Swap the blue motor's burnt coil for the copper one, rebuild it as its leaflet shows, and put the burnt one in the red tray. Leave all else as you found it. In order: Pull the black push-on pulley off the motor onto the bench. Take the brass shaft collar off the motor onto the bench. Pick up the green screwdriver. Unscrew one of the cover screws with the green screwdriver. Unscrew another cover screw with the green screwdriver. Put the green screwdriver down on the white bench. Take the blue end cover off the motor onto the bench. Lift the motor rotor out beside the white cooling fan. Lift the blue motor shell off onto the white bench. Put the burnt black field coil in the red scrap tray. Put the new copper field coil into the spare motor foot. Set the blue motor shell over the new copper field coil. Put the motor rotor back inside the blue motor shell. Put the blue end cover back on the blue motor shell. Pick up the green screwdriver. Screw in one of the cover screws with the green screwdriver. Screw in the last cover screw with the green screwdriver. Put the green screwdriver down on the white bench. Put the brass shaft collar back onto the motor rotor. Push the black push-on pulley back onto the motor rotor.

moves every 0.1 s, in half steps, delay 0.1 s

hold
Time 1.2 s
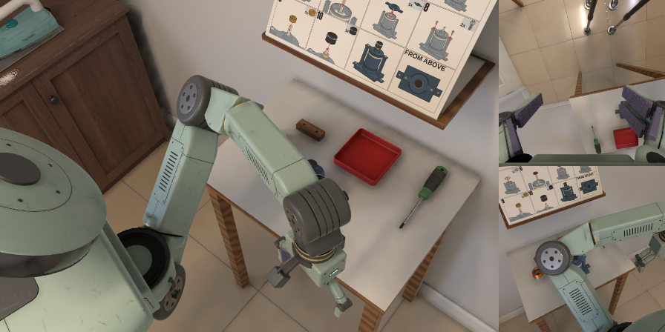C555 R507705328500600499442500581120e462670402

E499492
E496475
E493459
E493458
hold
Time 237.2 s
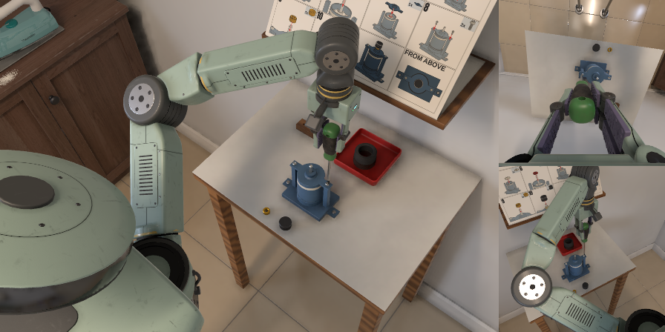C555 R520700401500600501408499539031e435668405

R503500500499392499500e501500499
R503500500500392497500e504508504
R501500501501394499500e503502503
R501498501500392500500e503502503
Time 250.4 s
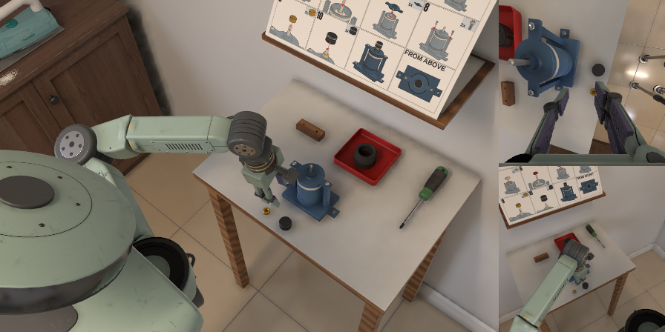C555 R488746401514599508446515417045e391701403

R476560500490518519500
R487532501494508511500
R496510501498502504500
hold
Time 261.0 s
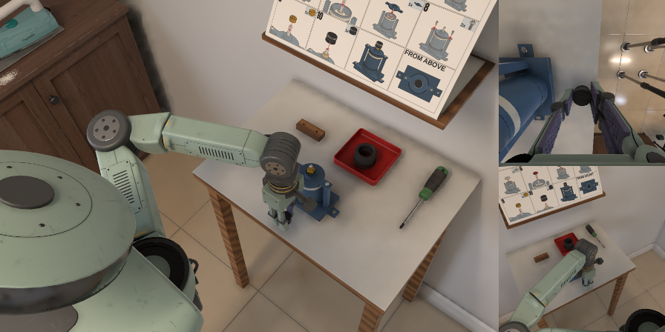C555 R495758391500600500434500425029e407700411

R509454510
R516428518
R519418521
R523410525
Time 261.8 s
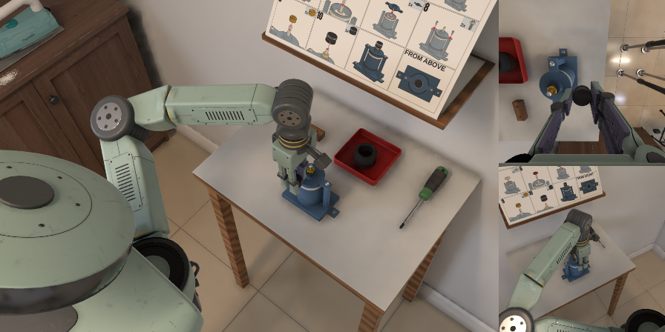C555 R504728401500600499434500425029e416686410

R541482546
R535502539
R524510527
R512510513
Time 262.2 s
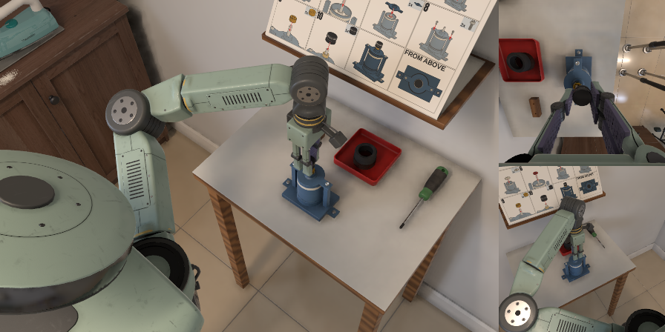C555 R510726409500600499434499425029e422685411

hold
hold
hold
R499508501
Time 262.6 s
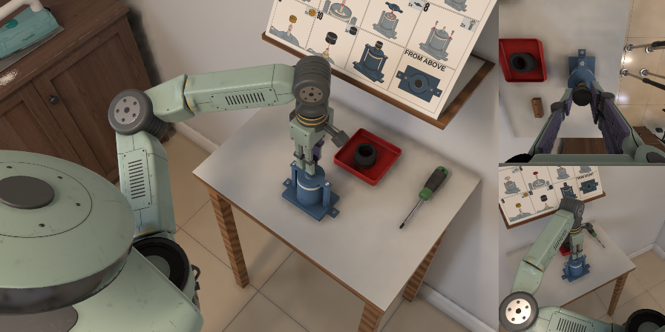C555 R511727410500600500434500425029e423686412

R499516501
R500522500
R500520500
R500520500
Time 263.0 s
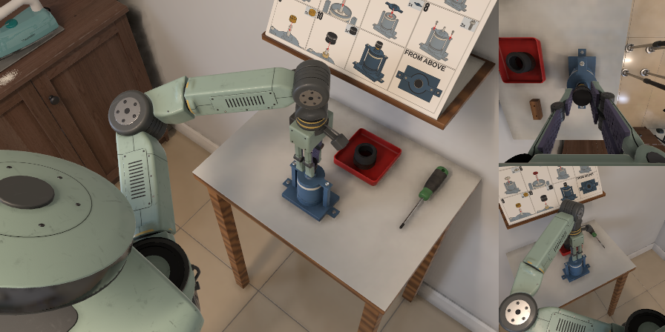C555 R511731410500600500434500425029e423688412

R500520500
hold
hold
hold
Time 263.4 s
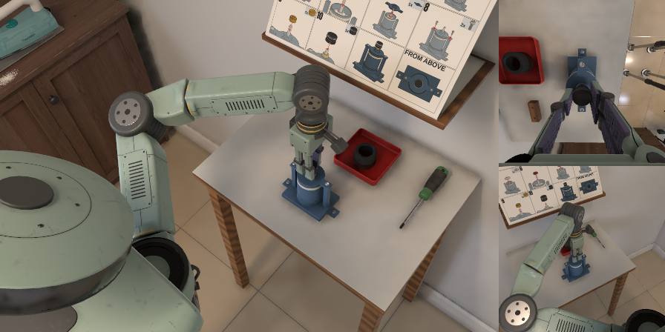C555 R511732410500600500434500425029e422689413

R500504500
R500500500
R500498500
R500496500
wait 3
R500502500
R500504500
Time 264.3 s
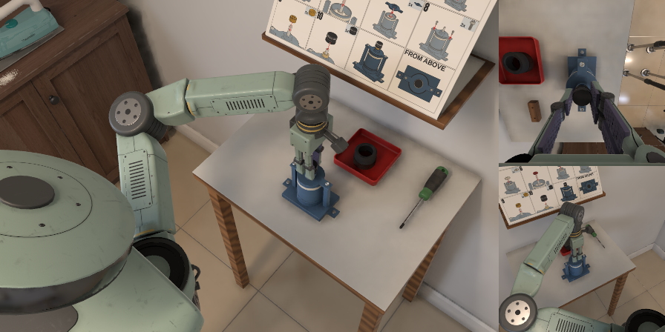C555 R511732410500600500434500425029e422689413

R499504501
hold
hold
R500504500500500500515
R500504500500500500513
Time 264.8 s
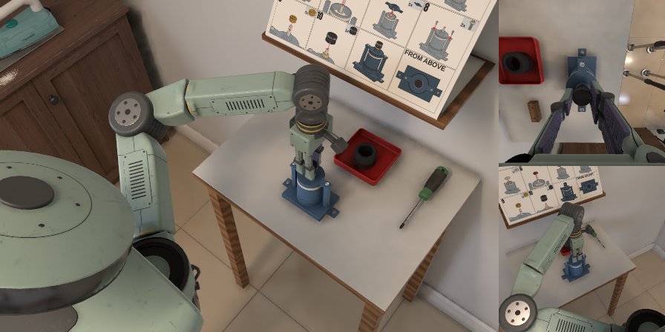C555 R511732410500600500434500425029e422689413

hold
hold
hold
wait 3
R500474500
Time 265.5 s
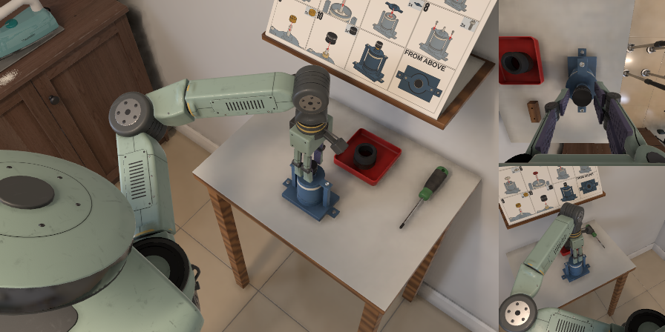C555 R511733410500600500434500425042e422689413

R502448493
R510438469
R520444444
R527460419
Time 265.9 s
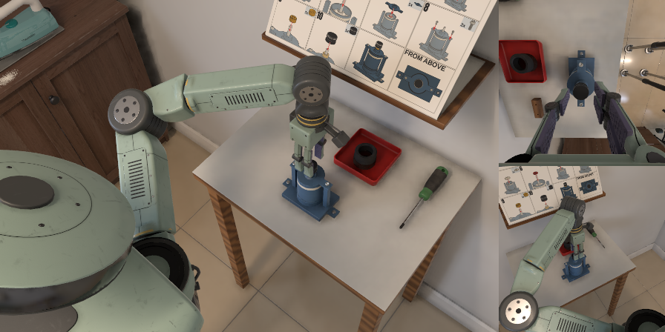C555 R512725407500600500434500425042e424685412

R532474407
R534482400
R534482400
R527486419
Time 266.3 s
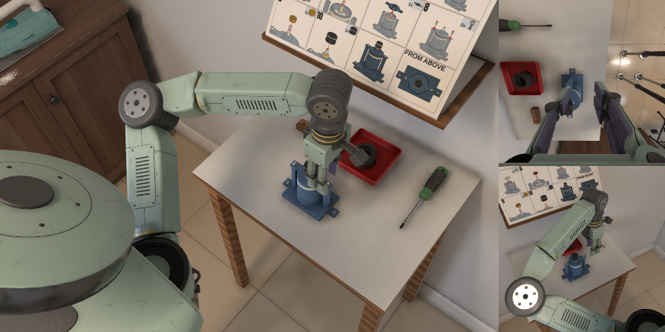C555 R519717386500600500434500425042e435676409

R520490442
R512496468
hold
R500500500
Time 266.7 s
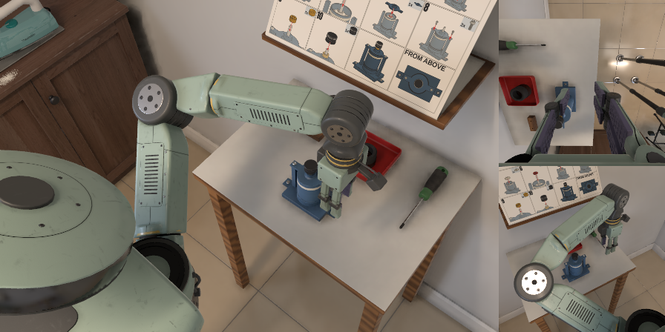C555 R523716376500600500434500425042e440673408

hold
hold
hold
hold
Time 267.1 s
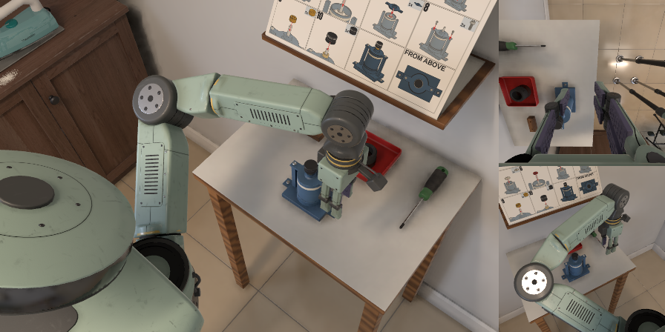C555 R523716376500600500434500425042e440673408

hold
hold
hold
hold
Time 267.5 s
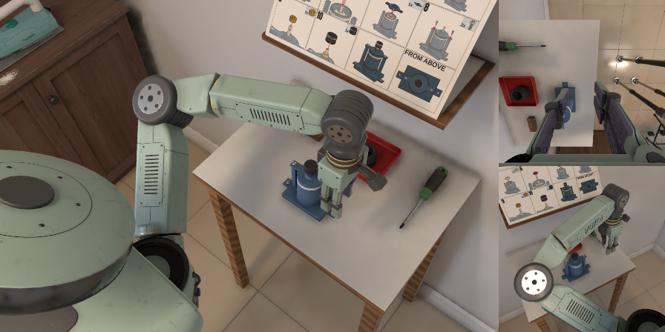C555 R523716376500600500434500425042e440673408

hold
hold
hold
hold
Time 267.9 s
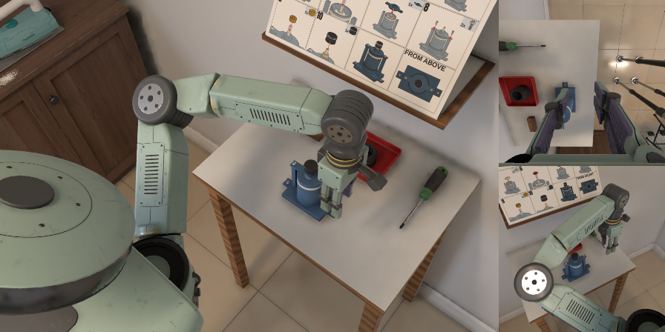C555 R523716376500600500434500425042e440673408

done
